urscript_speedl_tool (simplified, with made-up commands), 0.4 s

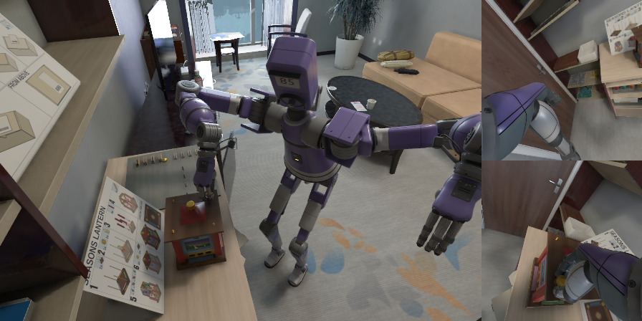R -139 684 651, 2 100 5, -26 5 -96, 18, tips 15 31 124, 25 62 125, 7 65 125, -10 41 59. L 427 525 371, 0 100 0, 66 0 75, 96, tips 15 12 123, 21 -106 124, 4 -106 125, -13 -107 122. Base. Camera 893, -3 63 77, 100 4 0

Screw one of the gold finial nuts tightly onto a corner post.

right: speedl(in_tool([-0.004, 0.000, 0.000, 0.01, 0.08, 1.96]), a=5)
right: rq_move(248)
right: set_thumb([0.000, -0.007, 0.004])
right: set_index([0.001, 0.002, 0.002])
right: set_middle([0.000, 0.000, 0.000])
right: set_ring([0.000, 0.003, -0.004])
left: speedl(in_tool([0.000, 0.000, 0.000, 0.00, 0.00, 0.00]), a=5)
left: rq_move(0)
left: set_thumb([0.000, 0.000, 0.000])
left: set_index([0.000, 0.000, 0.000])
left: set_middle([0.000, 0.000, 0.000])
left: set_ring([0.000, 0.000, 0.000])
set_base([0.000, 0.000, 0.000])
